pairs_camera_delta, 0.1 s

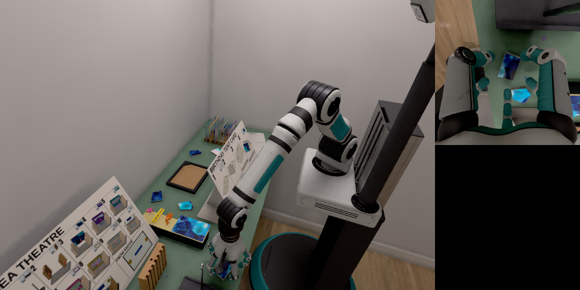R 30 398 857, -4 84 55, -30 -54 79, 80, tips 0 -48 147, 46 -15 147, 28 39 147, -28 39 147, -45 -14 147. Base. Camera 841, 4 -84 -55

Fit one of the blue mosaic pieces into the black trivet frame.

position x=+0 y=+2 z=+1 rotation rx=+0.0 ry=-0.2 rz=-0.2 grip=-2 thumb thumb_x=+0 thumb_y=+2 thumb_z=+0 index index_x=-1 index_y=+1 index_z=+0 middle middle_x=-1 middle_y=-2 middle_z=+0 ring ring_x=+1 ring_y=-1 ring_z=+0 little little_x=+2 little_y=+0 little_z=+0 | base forward=+0 left=+0 turn_left=+0.0
